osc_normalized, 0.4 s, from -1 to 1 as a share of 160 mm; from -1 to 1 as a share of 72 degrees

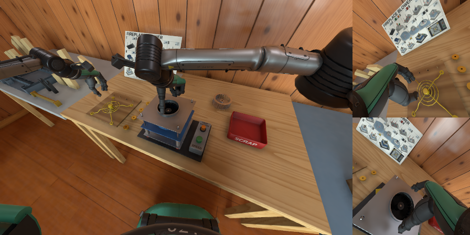R 478 60 190, 1 0 -100, 96 -28 1, 96, tips 15 -12 123, 23 106 124, 6 106 125, -10 40 66, -21 39 60. L 590 405 138, 2 1 -100, -100 2 -2, 29, tips 15 -24 124, 23 -69 126, 7 -69 126, -10 -40 66, -21 -39 60. Base. Head 4 41. Camera 142 6 482, 66 5 -75, 7 -100 -1

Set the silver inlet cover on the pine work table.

[0.008, 0.030, -0.094, 0.000, 0.000, 0.000, -1.00, 0.000, 0.000, 0.000, 0.000, 0.000, 0.000, 0.000, 0.000, 0.000, 0.000, 0.000, 0.000, 0.000, 0.000, 0.000, 0.000, 0.000, 0.000, 0.000, 0.000, 0.000, 0.39, 0.000, 0.000, 0.000, 0.000, 0.000, 0.000, 0.000, 0.000, 0.000, 0.000, 0.000, 0.000, 0.000, 0.000, 0.000, 0.000, 0.000, 0.000, 0.000, 0.000]
